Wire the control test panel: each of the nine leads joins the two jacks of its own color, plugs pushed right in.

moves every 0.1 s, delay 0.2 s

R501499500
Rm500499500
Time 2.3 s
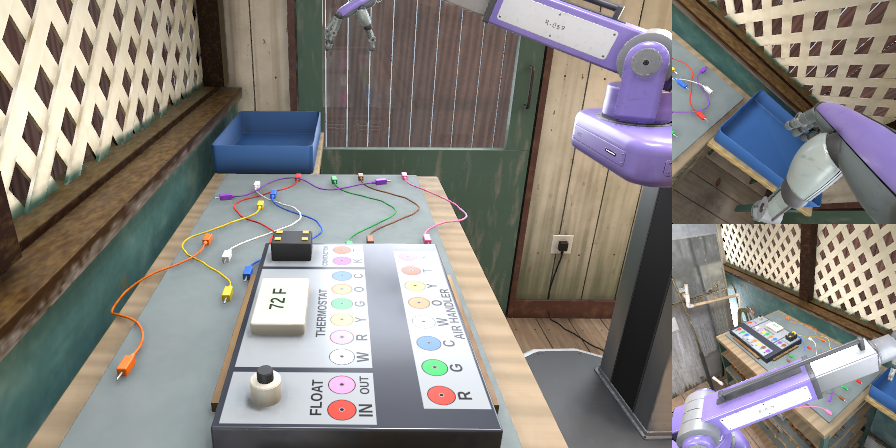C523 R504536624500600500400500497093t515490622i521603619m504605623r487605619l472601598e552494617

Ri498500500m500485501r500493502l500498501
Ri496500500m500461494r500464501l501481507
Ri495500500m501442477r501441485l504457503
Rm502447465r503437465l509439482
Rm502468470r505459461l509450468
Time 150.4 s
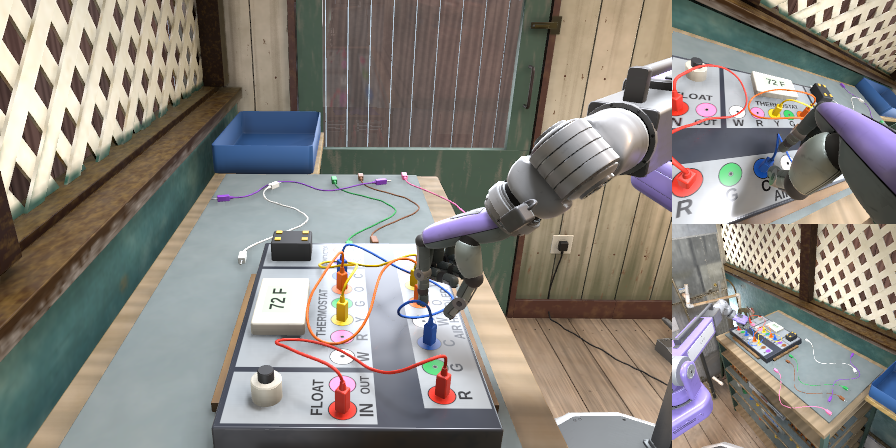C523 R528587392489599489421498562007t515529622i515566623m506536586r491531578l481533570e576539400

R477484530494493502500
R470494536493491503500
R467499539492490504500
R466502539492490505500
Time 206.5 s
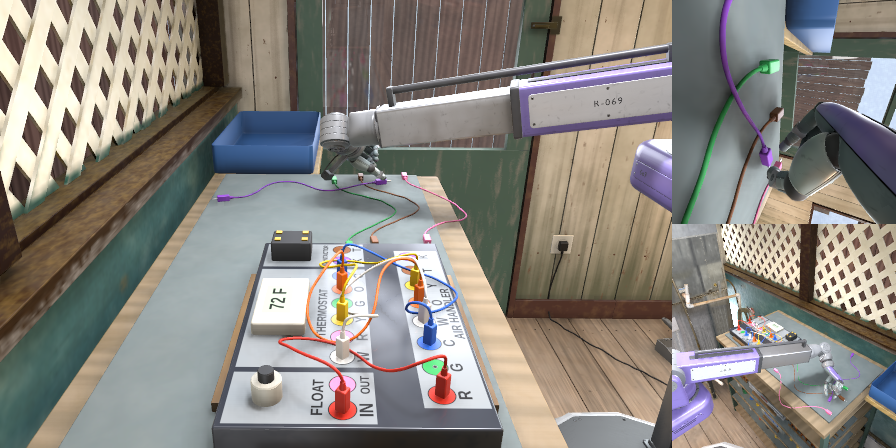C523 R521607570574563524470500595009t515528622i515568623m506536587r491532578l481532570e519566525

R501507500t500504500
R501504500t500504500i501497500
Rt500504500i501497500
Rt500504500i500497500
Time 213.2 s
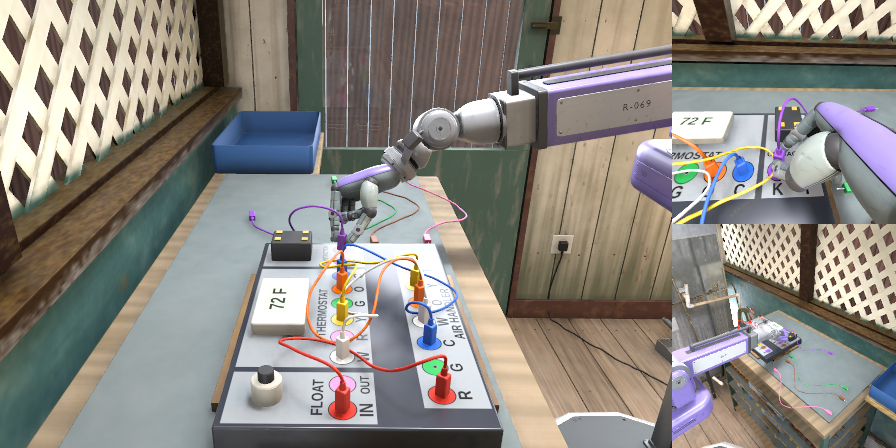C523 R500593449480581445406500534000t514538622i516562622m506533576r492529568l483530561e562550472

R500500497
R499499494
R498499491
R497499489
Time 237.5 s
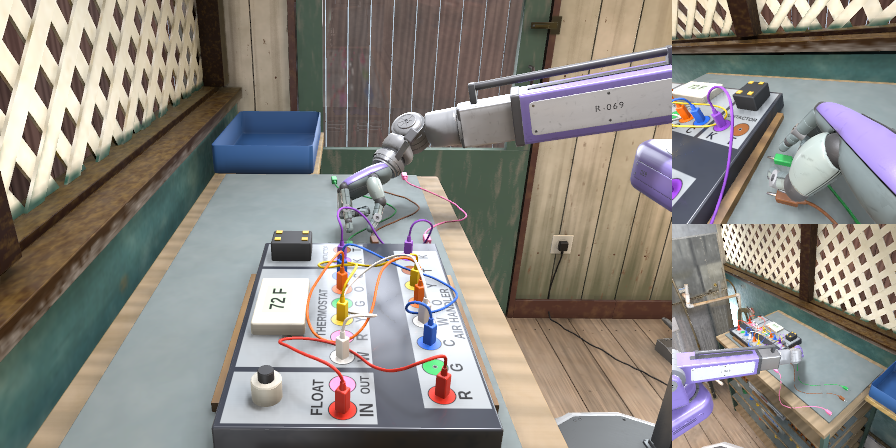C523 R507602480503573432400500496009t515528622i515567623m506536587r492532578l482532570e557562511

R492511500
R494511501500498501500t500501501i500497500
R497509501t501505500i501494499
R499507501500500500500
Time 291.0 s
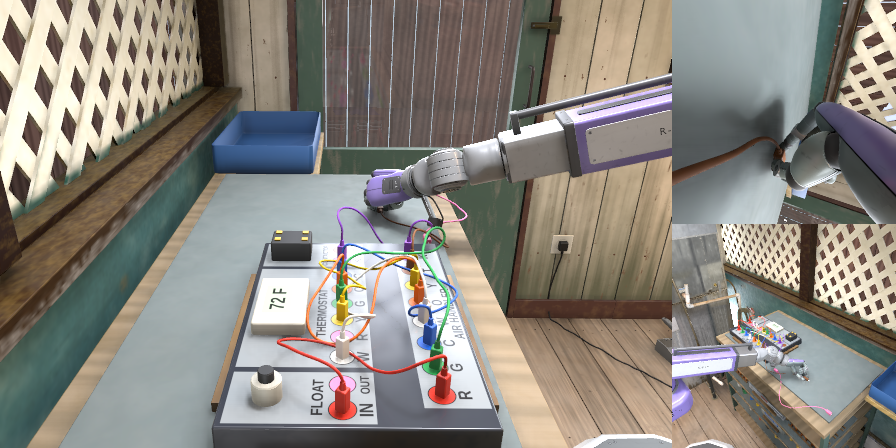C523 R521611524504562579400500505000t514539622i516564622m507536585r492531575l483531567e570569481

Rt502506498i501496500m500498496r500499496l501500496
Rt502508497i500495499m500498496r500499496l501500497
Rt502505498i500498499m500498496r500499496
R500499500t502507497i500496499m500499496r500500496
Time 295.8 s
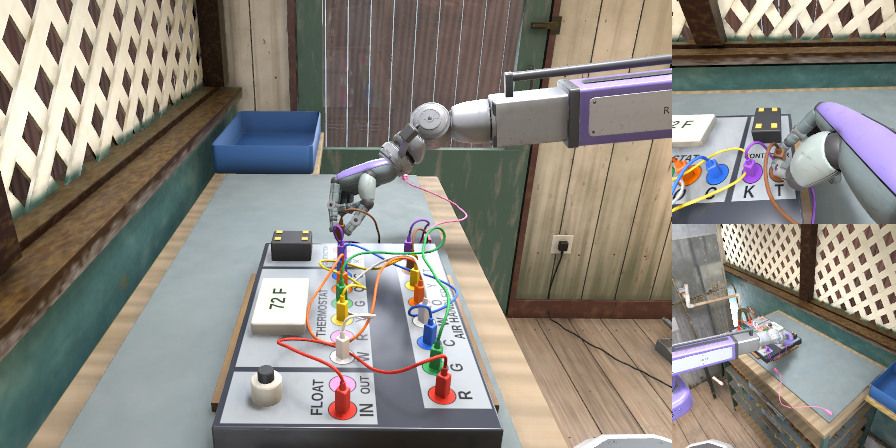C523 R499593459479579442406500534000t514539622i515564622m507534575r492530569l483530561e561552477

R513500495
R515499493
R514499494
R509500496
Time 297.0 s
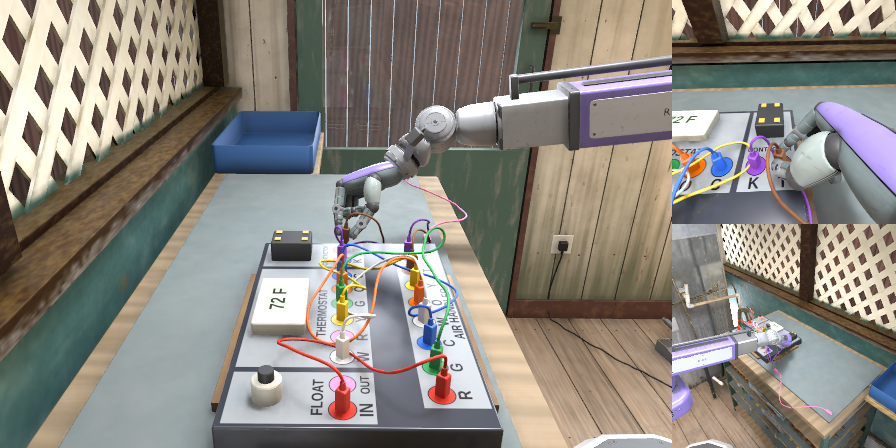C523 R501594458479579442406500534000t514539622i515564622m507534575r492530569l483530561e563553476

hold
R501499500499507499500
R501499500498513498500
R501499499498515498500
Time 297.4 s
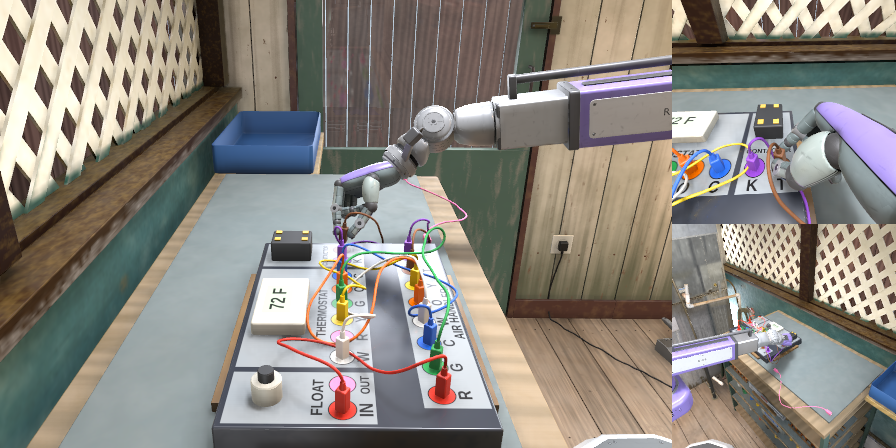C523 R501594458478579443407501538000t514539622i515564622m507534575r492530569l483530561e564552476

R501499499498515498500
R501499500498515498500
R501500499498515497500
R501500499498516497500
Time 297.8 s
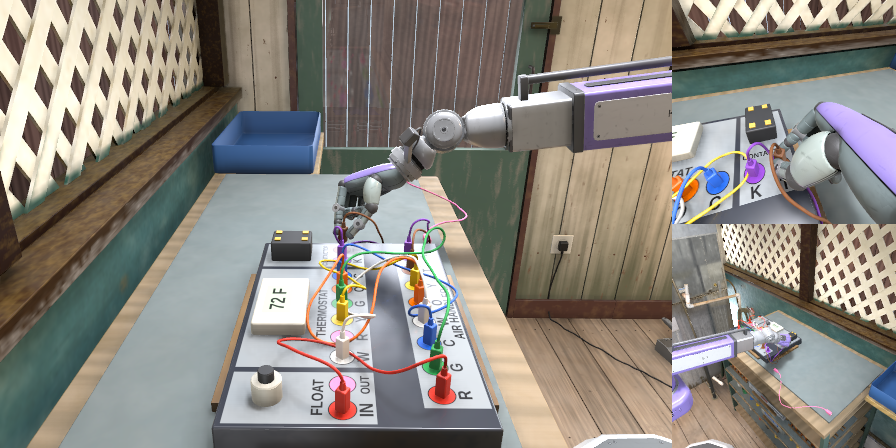C523 R501594458469578446416505555000t514539622i515564622m507534575r492530569l483530561e566552471

R500499499498515498500
R500498500498509499500t501505498
hold
hold
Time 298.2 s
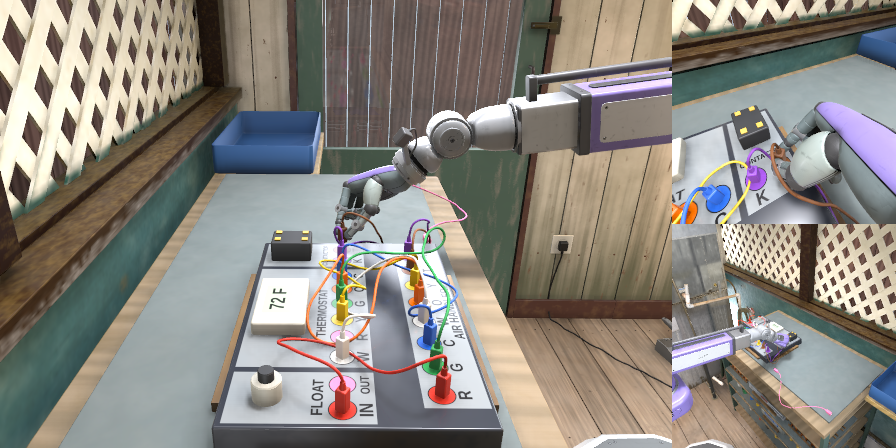C523 R500594458461578451430510571000t514539622i515564622m507534575r492530569l483530561e567551464

R505499500
R509499498
R513499496
R514500495
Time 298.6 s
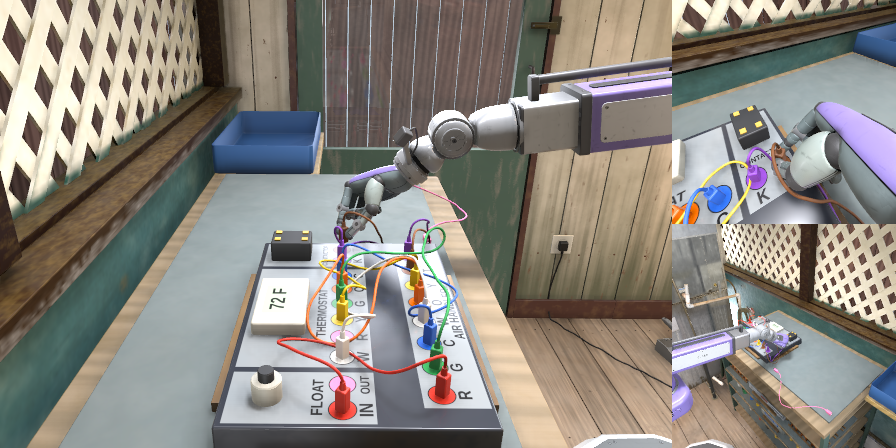C523 R502594457460578451431510572000t514540622i515564622m507534575r492530569l483530561e567551463

R515500495
R513499495
R508499497
R502500500
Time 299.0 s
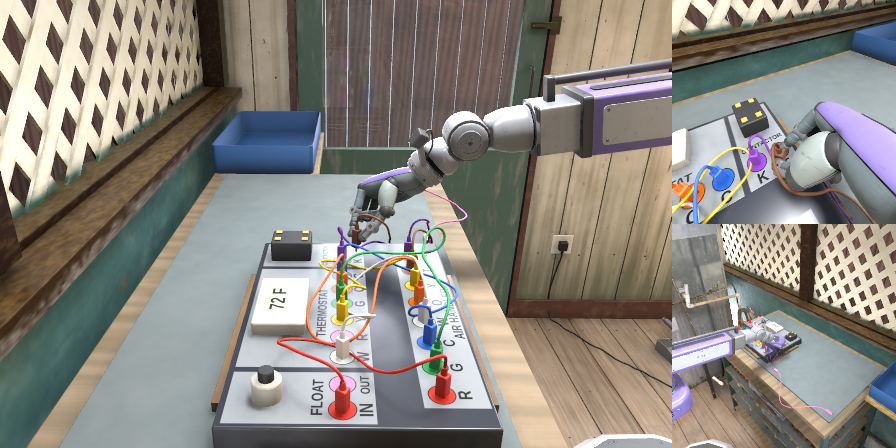C523 R507594455460577451431510572000t514540622i515564622m507534575r492530569l483530561e573551462

R493500503
R486499507
R483499508
R484499508
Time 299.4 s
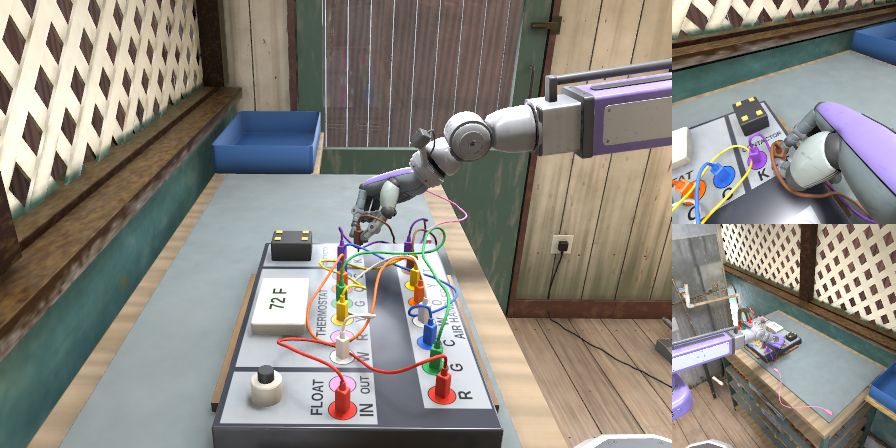C523 R506594455460577451431510572000t514540622i515564622m507534575r492530569l483530561e573551461

R490499505
hold
R500499501
hold
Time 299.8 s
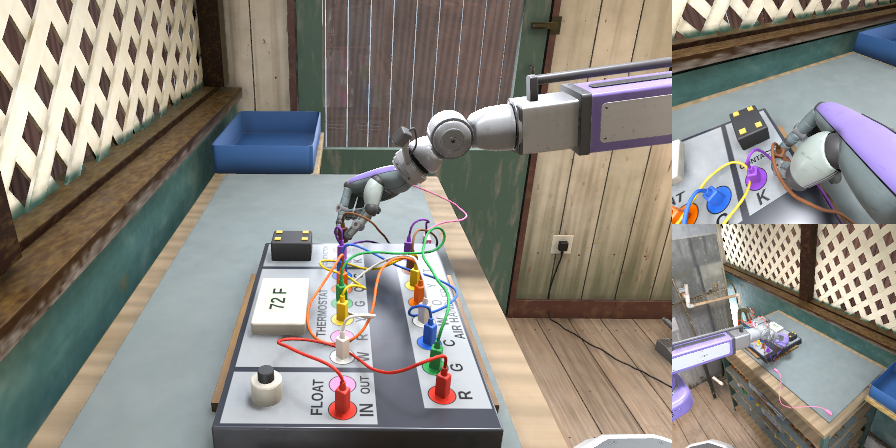C523 R501594458461578451431510571000t514540622i515564622m507534575r492530569l483530561e567551464

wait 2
R498499503
R494499505
R492499507
R492499507
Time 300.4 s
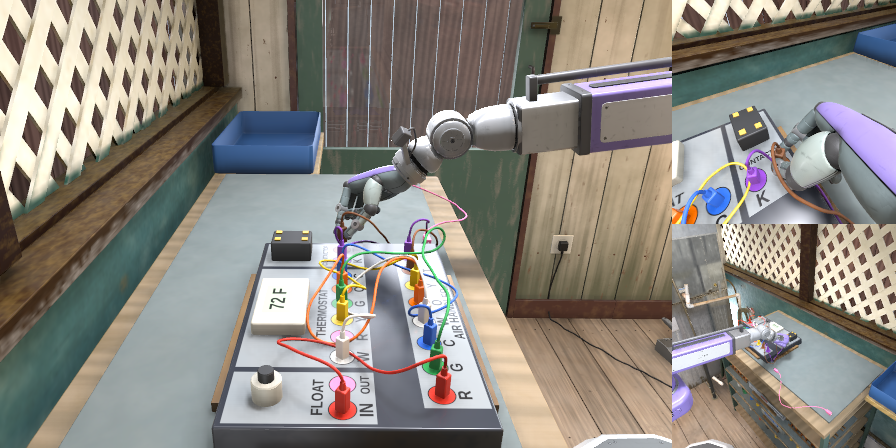C523 R500594458461578451431510571000t514540622i515564622m507534575r492530569l483530561e565551464

R493499507
R494499507
R496499504
R499499502
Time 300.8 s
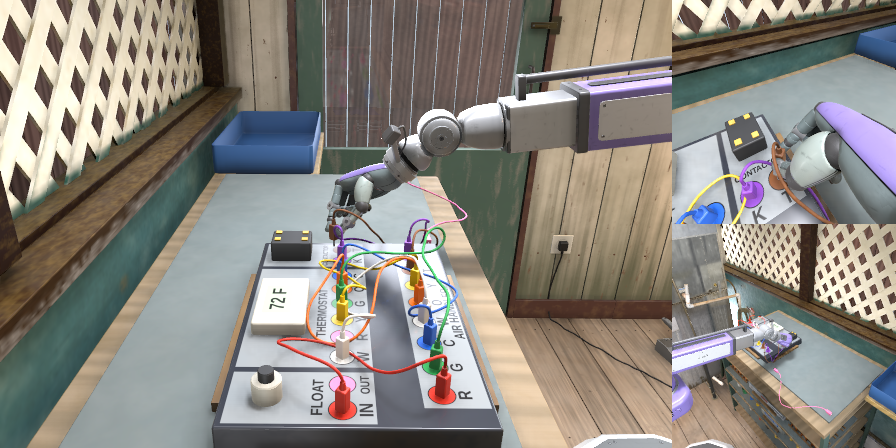C523 R496594461461578451431510571000t514540622i515564622m507534575r492530569l483530561e563551466

hold
hold
R504499498
R507499495
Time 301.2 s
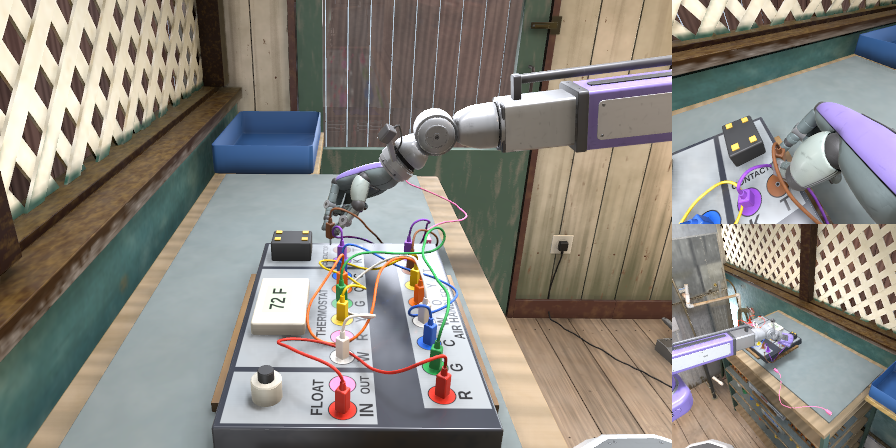C523 R495594462461578451431510571000t514540622i515564622m507534575r492530569l483530561e561551467

R509499493
R509499493
R509499494
R507499495
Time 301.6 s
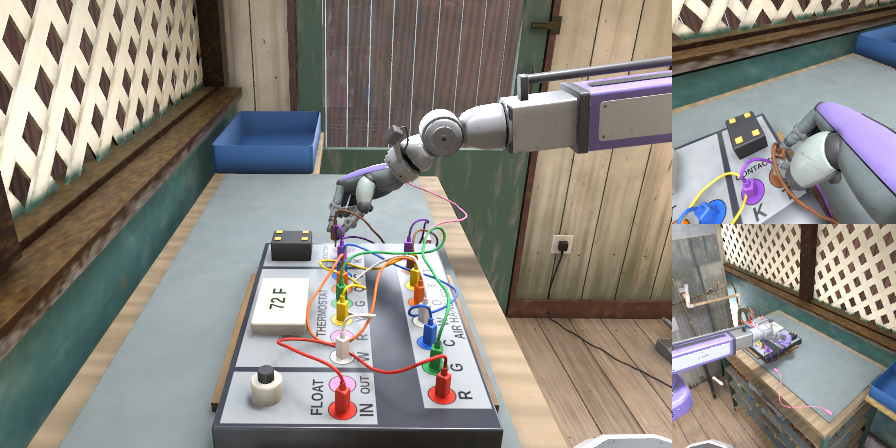C523 R498594460460578451431510572000t514540622i515564622m507534575r492530569l483530561e564551465

hold
hold
hold
R501499500501500500500
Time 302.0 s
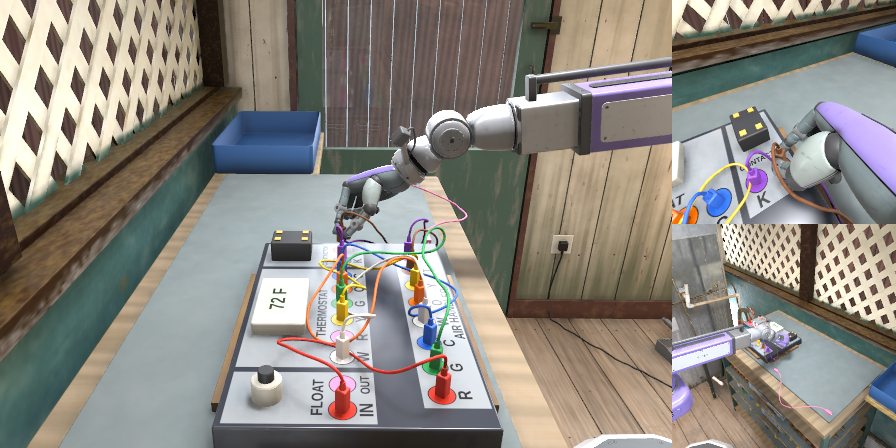C523 R500594458460577451431510572000t514540622i515564622m507534575r492530569l483530561e566551464

R502499500502500501500
R502500500
R501502501501500499500
R500502500506500494500
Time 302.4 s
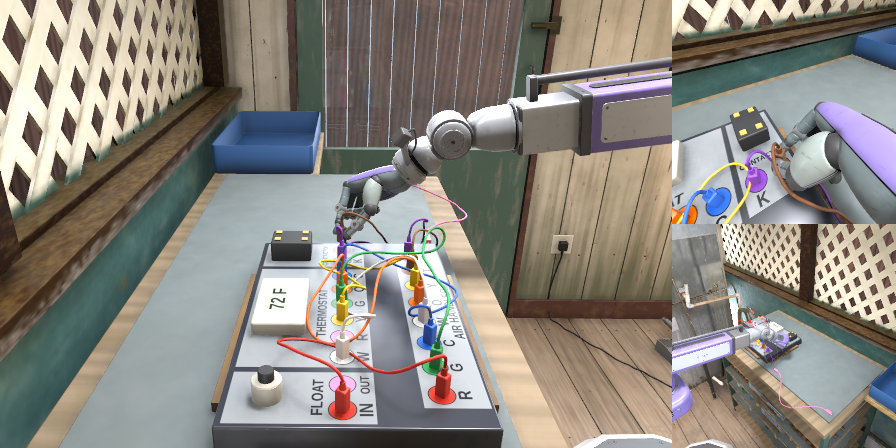C523 R500594458460578452431508572000t514540622i515564622m507534575r492530569l483530561e567551463

R499501499511500489500
R498499498513500487500
R498499498514500486500
R498499498514500485500
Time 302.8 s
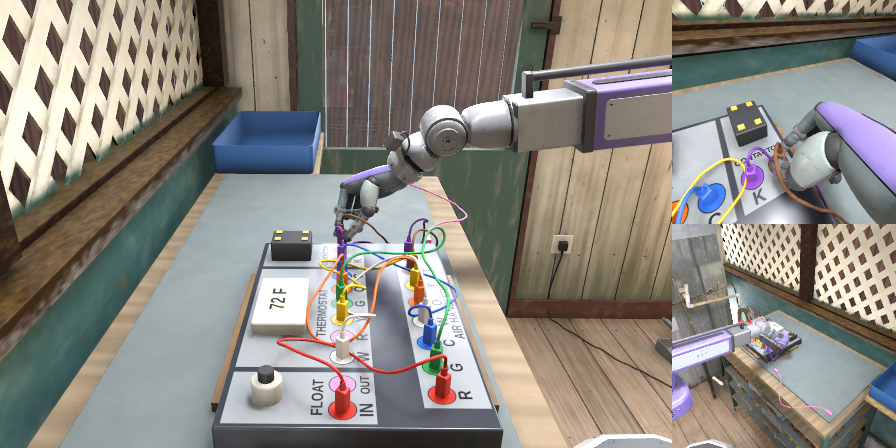C523 R500595457471588463432508573000t514540622i515564622m507534575r492530569l483530561e561547458

R499500498512500486500
R500500499508500492500
R500500500503500497500t501507497i501495499r500499498l501501500
Rt501508497i501493499m500499498r500499497l501501499
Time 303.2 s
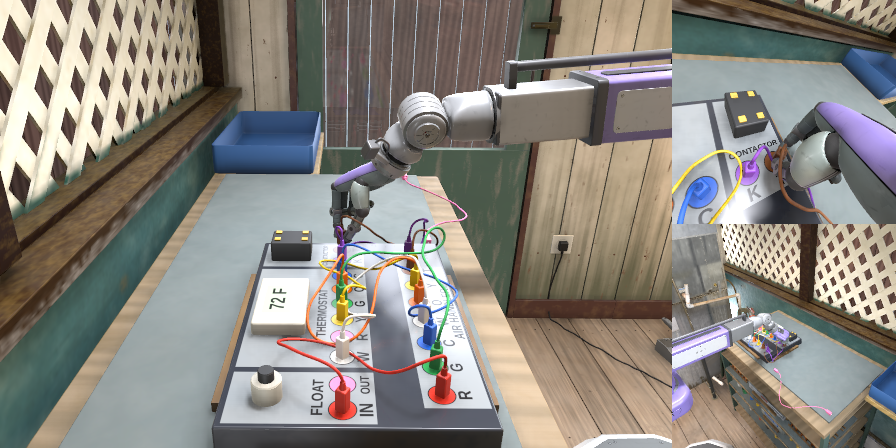C523 R500595457487597478433508574000t515540622i515564622m507534575r492530569l483530561e554544452

R501499501t501509497i501492499m500499497r500499496l501500498
Rt501508497i501493499
R501501500501500501500t502514494i502486497m500500499l501500500
R502502499502500502500t503520491i503479494m500500499r500500497l501500500
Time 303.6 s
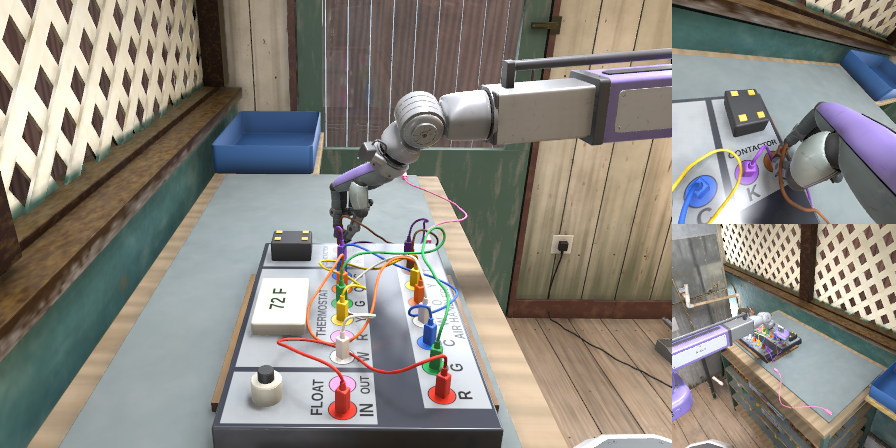C523 R500595457488597479433507574000t515541621i516565623m507533574r492529567l483531559e552543451

R502505499502500502500t503523489i503477493m500500498l501500499
R502507499t504527486i505472490
R501507500501500501500t505530483i506468488m500499498
R501508500501500501500t506533480i507464485m500499498r499500498
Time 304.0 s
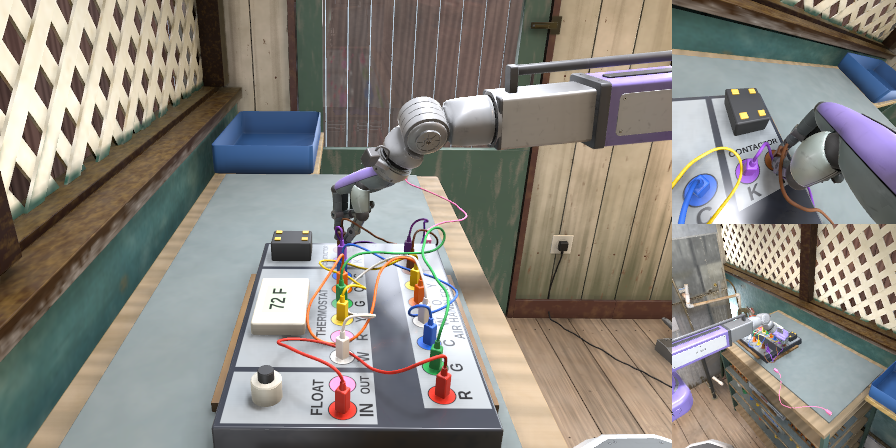C523 R500597457486597482433504574000t515542621i515564622m507533572r492529565l483531558e554545450

R501509499t507537476i508460481
R501508499t507540472i509456477
R501508499
hold
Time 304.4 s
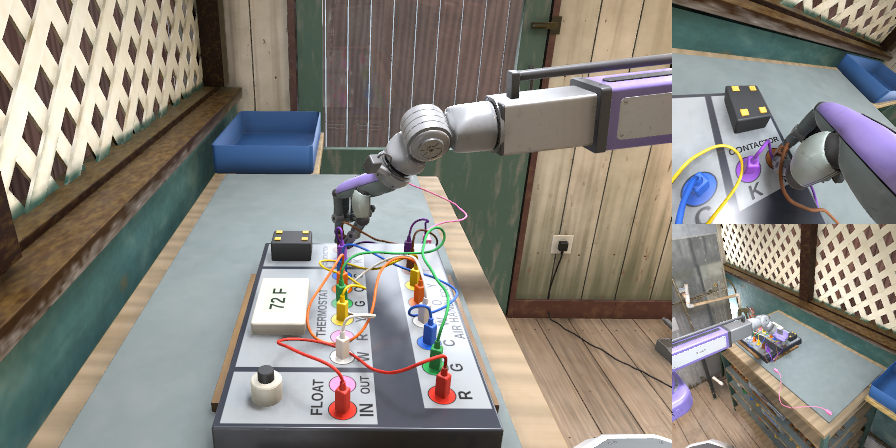C523 R500598457484597483433502574000t515543621i516564622m507533571r492529564l483530557e554547449

R500508500
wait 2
R500506500t506533479i507462483l500500499
R500503500t504528485i505468488m500500499
R500500500t503524488i504472491
R500498501t503522489i504475492
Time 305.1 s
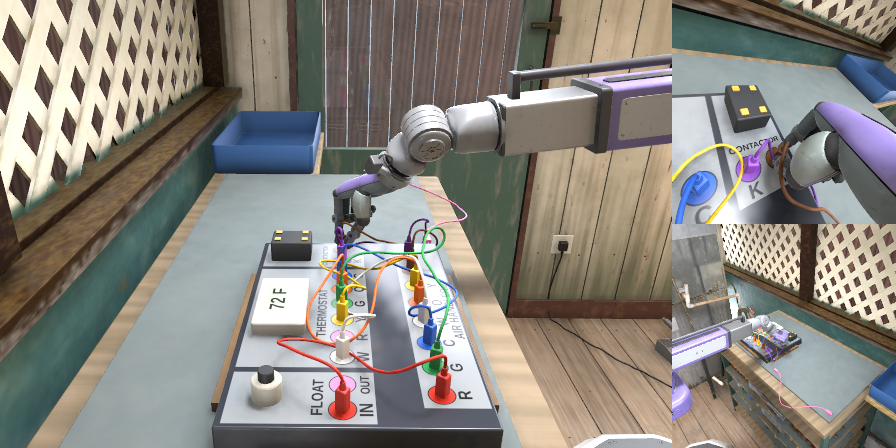C523 R500598457484597483433502574000t515543621i516564623m507533571r492529564l483530557e554547449

Rt502520490i502477493
R500499500t503520491i500480494
Rt503513495i498486496r500500499
Rt503508497i501492498
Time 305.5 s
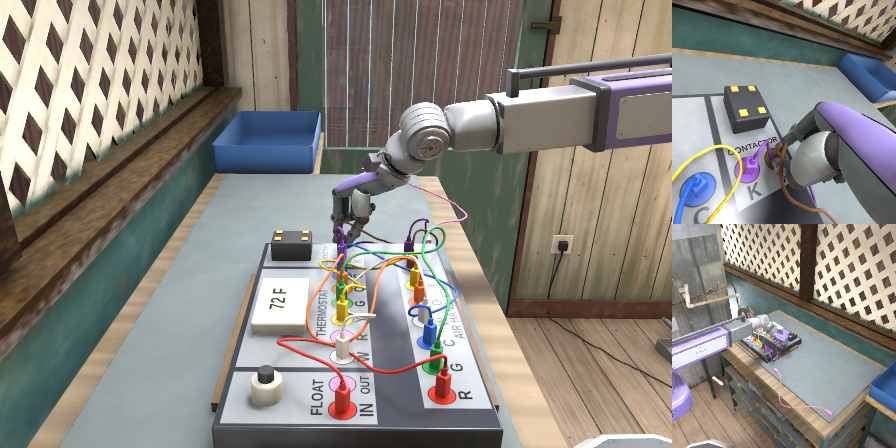C523 R500598457485597483433503574000t514542621i520564623m507533570r492529564l482530556e554547450

Rt503508497i500492498l501500501
R501500500t502504498i500494499m500500503r500500503l501500504
Rt502495500i500498500m500500508r500501505l501500505
Rt501489500i499501500m500502510r499502511l500500511
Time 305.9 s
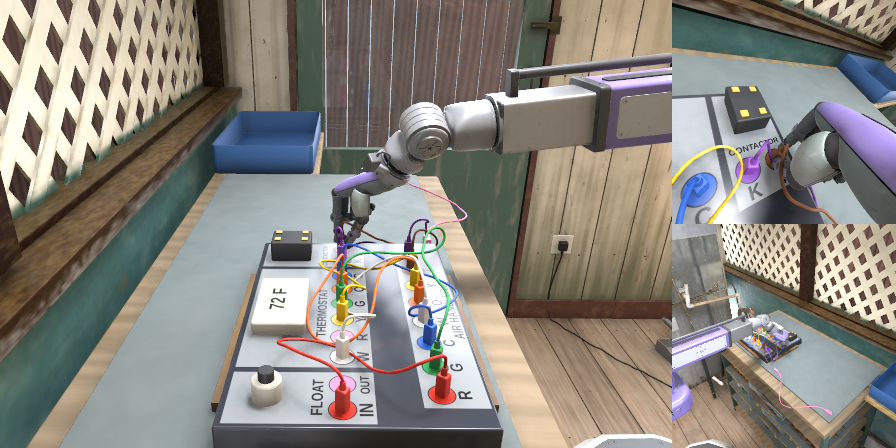C523 R500598457485597483433503574000t514541622i516565623m507533570r492529563l482530556e554547450

Rt501488500i500501500r499502509l500502511
R501500500t501489500m500501504
Rt501492500m499502507r500501503l500502504
Rt501494500r500501502l500501502
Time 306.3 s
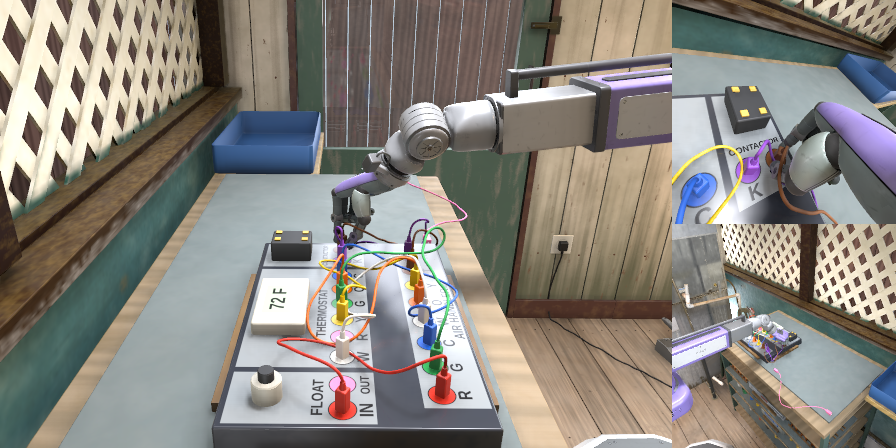C523 R500598457485597483433503574004t515532622i515566623m507534580r491530575l482531567e554547450

R501498501t500496501l500501502
R501493501m500501502r500500501
R502485502t500500501
R504474503t500501500
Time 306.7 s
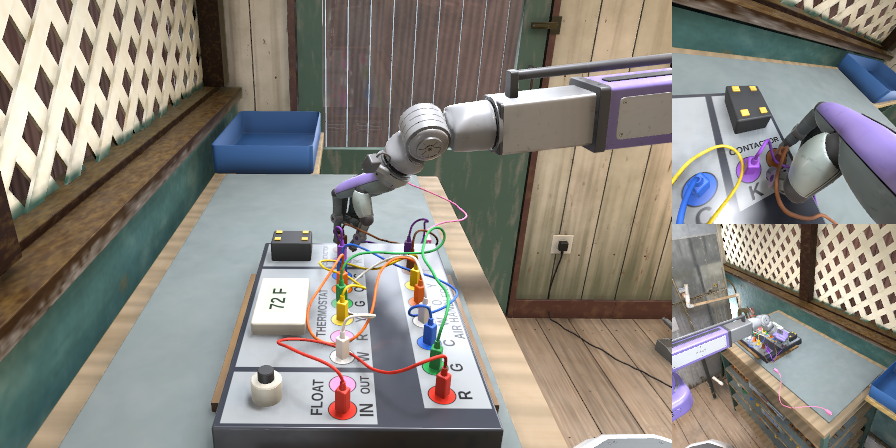C523 R500598457485597483433503574010t516526622i515566623m506536586r491532578l482532569e554547450

R505466505t500502500
R508464507500498501500t499502500
R510466509499496503500t499500500i500501500
R514475512498493505500t499500500
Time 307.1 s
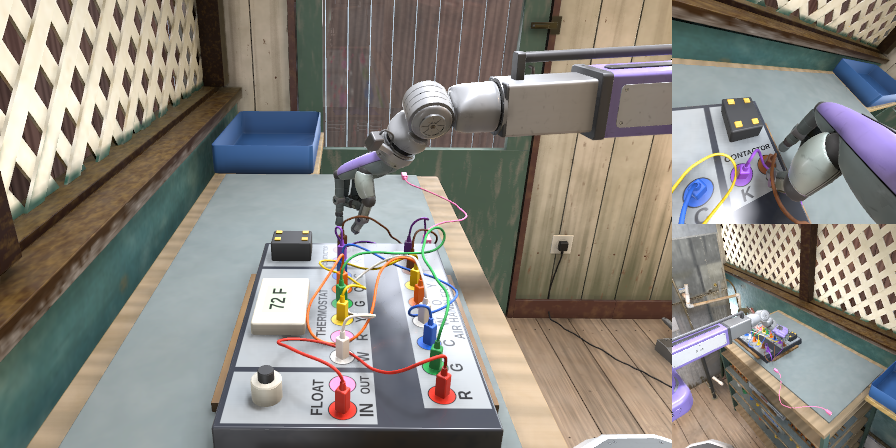C523 R501588458485597483433503574010t515526622i515566623m506536586r491532578l482532570e555539450

R517486515497490505500
R520497517495487505500t500501500
R521504519493485506500
R523508520492484506500
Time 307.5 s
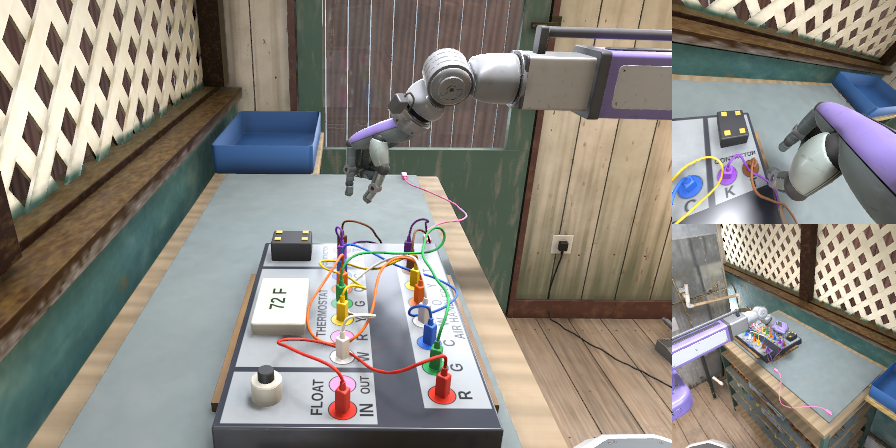C523 R506578463481596479426501567010t515527622i515567623m506536586r491531578l482532570e564531458

R523509521492484505500
R523511522491485505500
R523513522491485504500
R525515522491484503500
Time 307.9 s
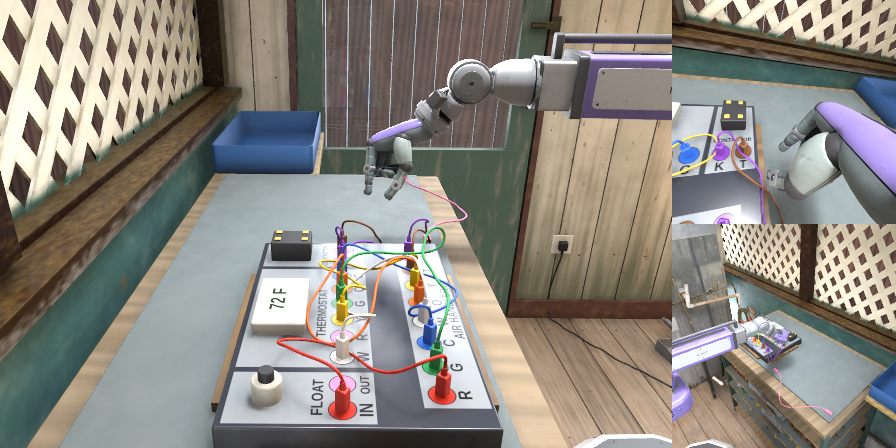C523 R516581470481591464412500548009t515528622i515567623m506536586r491531578l482532570e576536474

R527516521491484503500
R530518520491484503500
R531520519491484502500
R530522518491485501500
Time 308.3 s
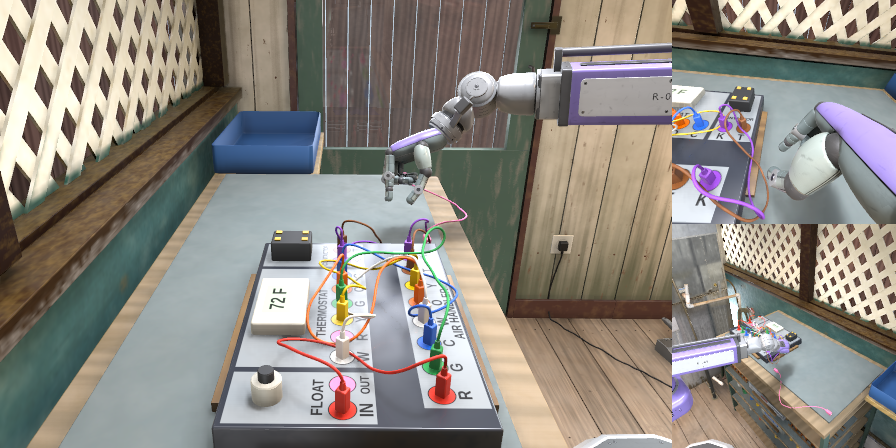C523 R526587479486584448404501527009t515528622i515567623m506536586r491531578l482532570e585544492

R528522515491486501500
R523521512493488500500
R516518508496491500500
R510513505498495499500
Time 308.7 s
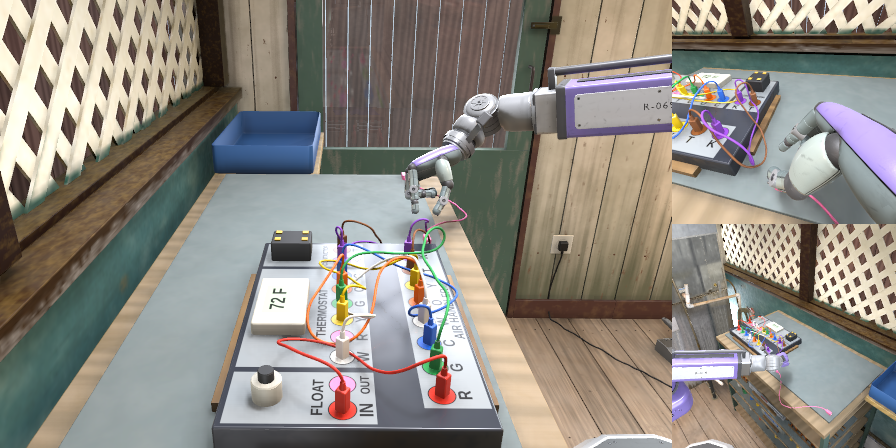C523 R541597487497575434400499504009t515528622i515567623m506536586r491531578l482532570e592557510

R504508502499498499500
hold
hold
R501499500
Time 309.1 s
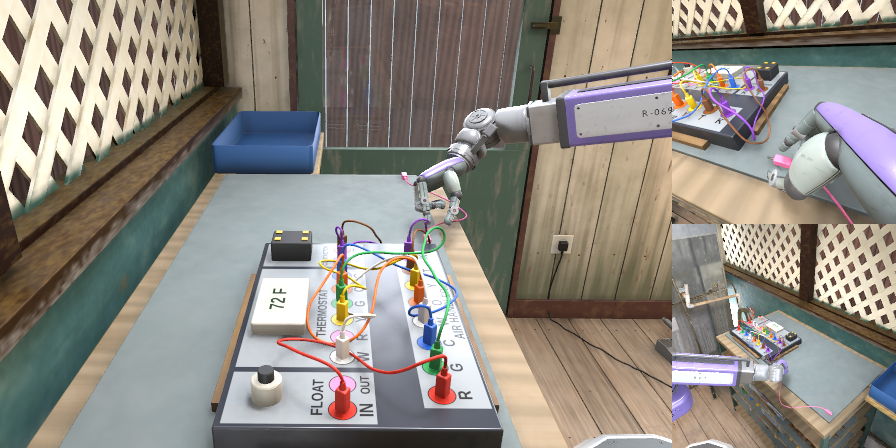C523 R544602488502573432400500498009t515528622i515567623m506536586r491531578l482532570e592561513

hold
R500500500
R498502500
R496504500
R494507500500501500500
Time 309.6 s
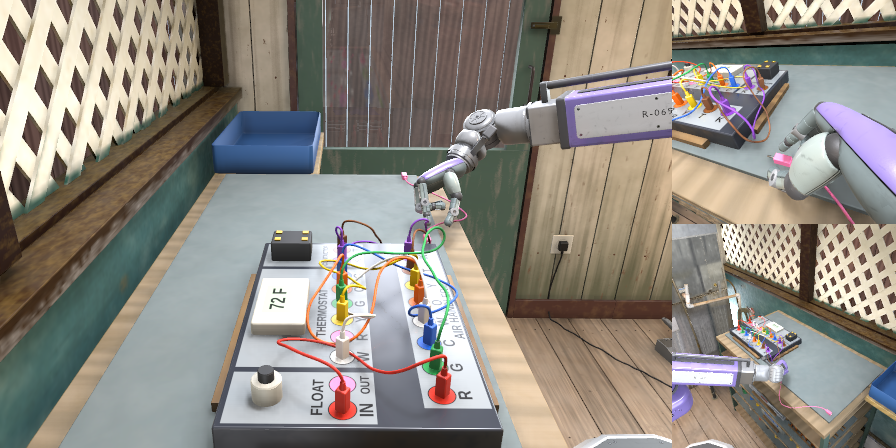C523 R544602488502573432400500497009t515528622i515567623m506536586r491531578l482532570e592561513

R492509500
R493510500500501500500
R495510500t500503500i500497500
R498509500t500506500i500494499
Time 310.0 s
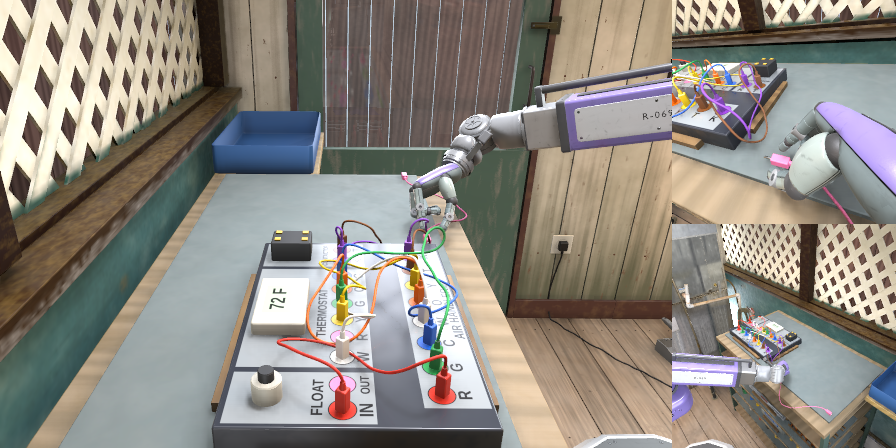C523 R542605488501573432400500498009t515528622i515567623m506536586r491531578l482532570e589564513

R499507500
R500505500t500505500
R500503500t500505500i500501500
hold
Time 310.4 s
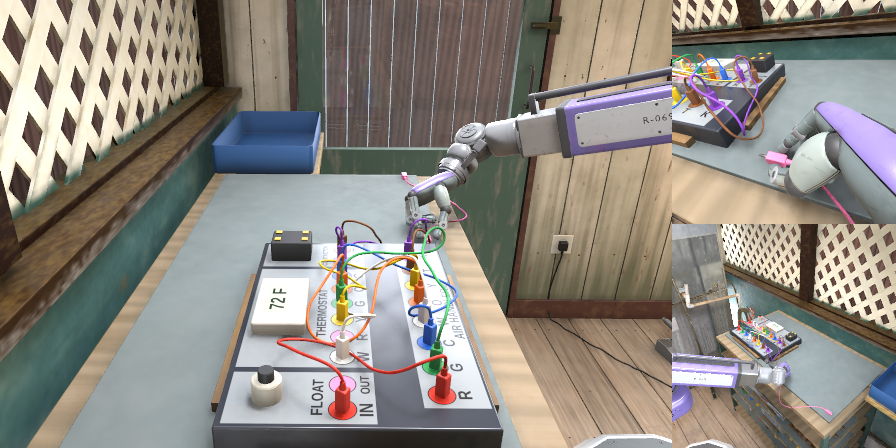C523 R540609488501573432400500499002t515532622i516562622m506536586r491531578l482532570e588567513

Rt500505499
Rt499506499i500501500
Rt499506499i500501500
Ri499506501
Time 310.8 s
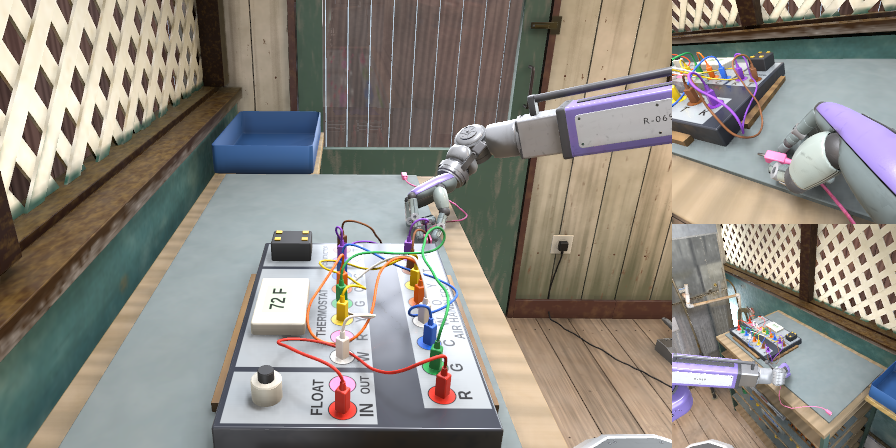C523 R540610488501573432400500499000t516535623i516563622m506536586r491531578l482532570e588568513

Rt499504498i500502500
Rt500507496i501496499m500499497r500499497l501499498
Rt500512495i502488498m500498496r500499496l502499496
Rt500509497i501491499m500498496r500499496
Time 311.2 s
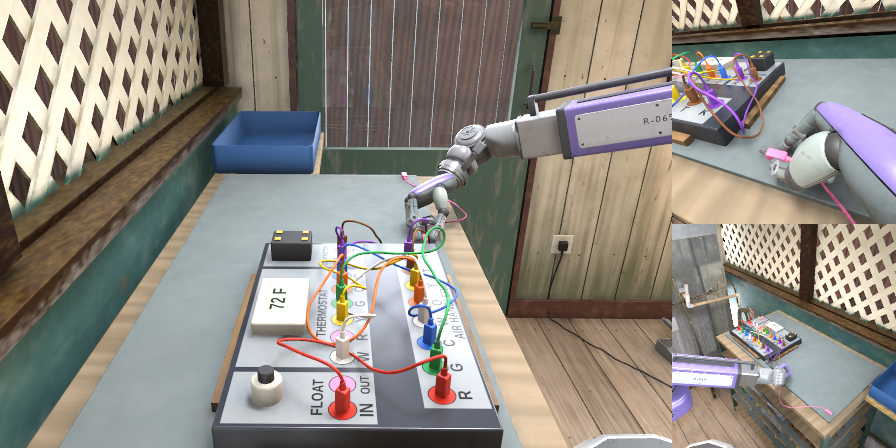C523 R540610488501573432400500499000t516539622i515567623m506536587r491531578l482532570e588568513

Rt500504499i500496500m500498496r500499496l502499496
R501499500t500503499i500498499m500498496r500499496l501499496
R501497500502501500500m500498496r500499496
R500493499504501500500m501499496r500499496
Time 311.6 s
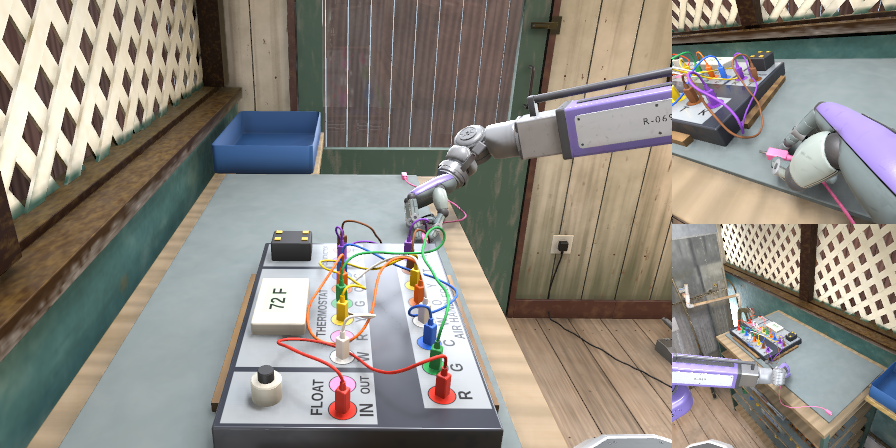C523 R540610488501573432400500499000t516541621i516565623m506535583r492530575l483531566e588568513

R499485496506500501500t500506499i500496500m501499496r500499496l500501499
R497479492508499501500
R494471486510500500500
R491465479510500500500
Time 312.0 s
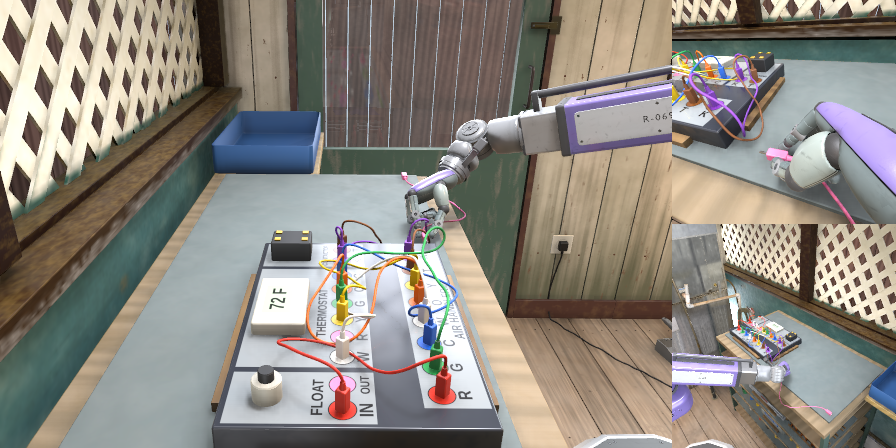C523 R540607488500577436400500499000t516540621i516565623m507534580r492529571l483530562e588564511

R488462473510500500500i501496499m500499497r500501498
R485461468510500500500t501508497i501494499m500499496l501500500
R484465465511500500500t501507497i501495499
R483470463512500501500t501508497i501494499r500500497
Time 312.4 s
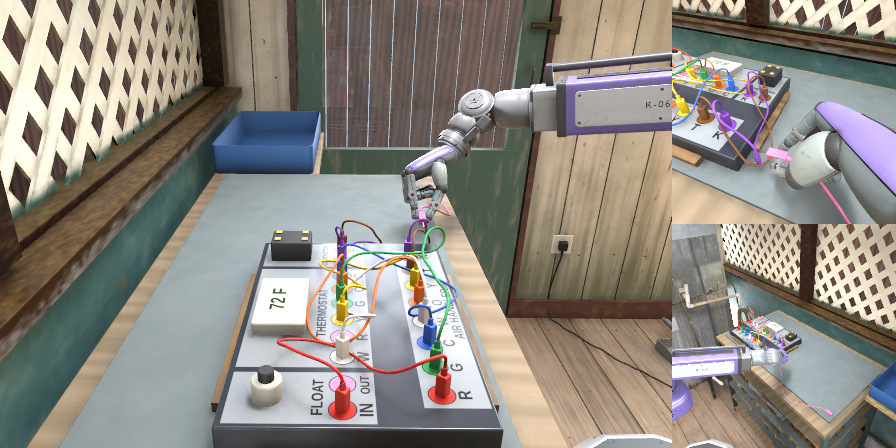C523 R536594480501585448400500499000t516540622i515565623m507534579r492529569l483531561e586549499

R484477462514500501500i501492499m500499497r500500496l501500499
R484482461515500501500t500506498i500493499m500499496l501500498
R484488461516500500500t500505498i500495499m500500498l501500500
R485492461517500500500i500496499m500500501r499500499
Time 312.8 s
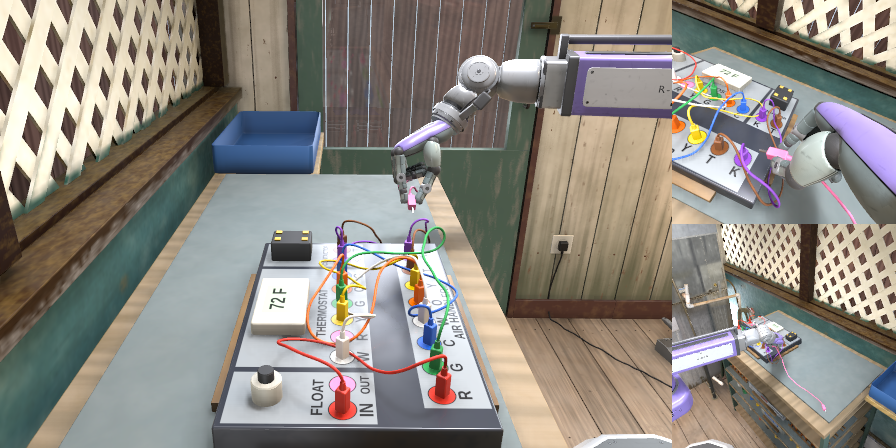C523 R529581465501594465400500499000t516541622i516565623m507533576r492529568l483531560e581535481

R486494461517500501500r499500500l500500502
R486494461517500501500
R485495461517500500500t501506498i501494499
R486496462517500500500t501507497i501493499m500500499r500500498
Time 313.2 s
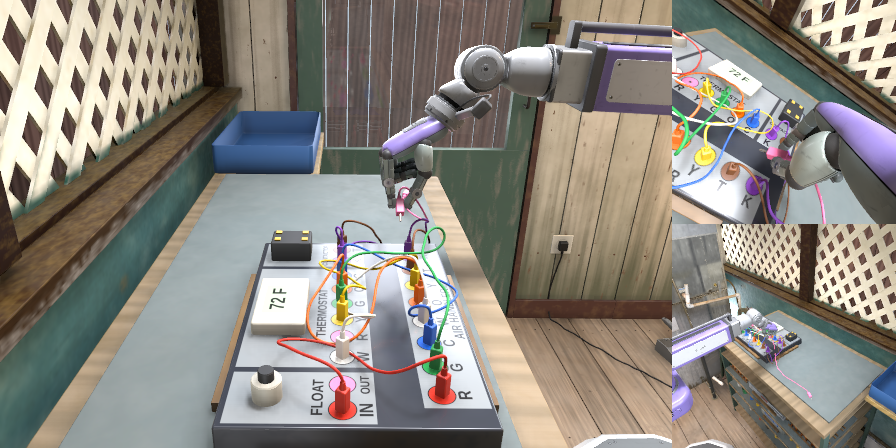C523 R522578449500599489400500499000t516541622i515565622m507533575r492529567l483531559e575529458

R486496462517500501500t501506498i501494499l501500500
R486496462517500501500t500505498l501500501
R486498462517500500500t501506498i501493499
R487499463518500500500t500505498i500495499m500500501r500500499
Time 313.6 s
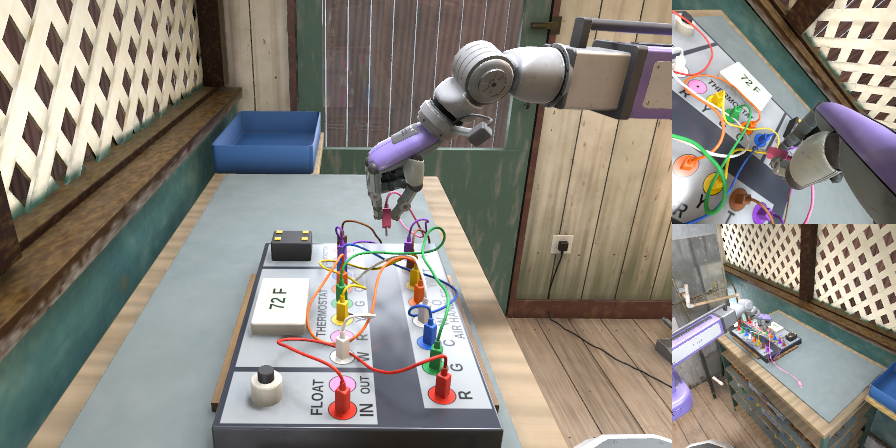C523 R516576432500599515400500500000t516541621i515565623m507533574r492529567l483531560e568527435

R487500463517500500500t500506498i500494499
R487500463517500500500t500505498i500495499
R486501463517500500500
R487502463517500500500m500500501r499500500l501500502
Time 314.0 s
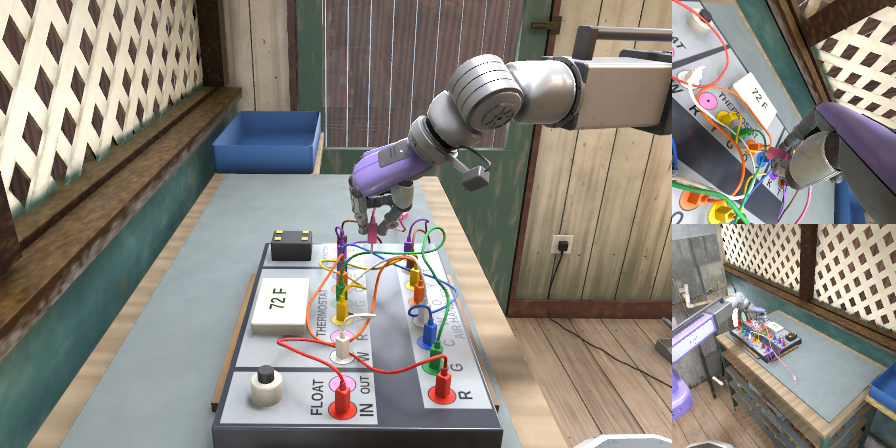C523 R510575417500592540400500500000t516541622i515565623m507533575r492529567l483531560e561529410

R487505465517500500500
R489508469515500500500
R491514475512500500500
R494519482509500500500m500500501
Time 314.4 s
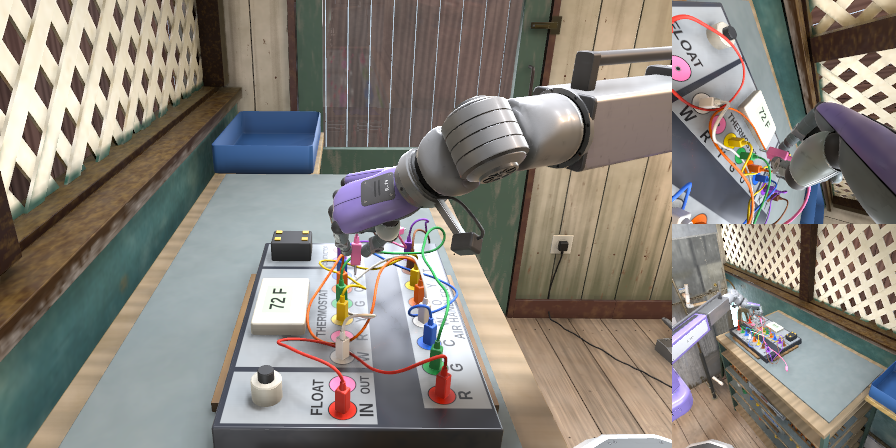C523 R504576401500578562400500500000t516541622i515565623m507533575r492529568l483531561e553534386

R496524490505500500500
R499526495502499500500
R500523499
R501517500500500500500
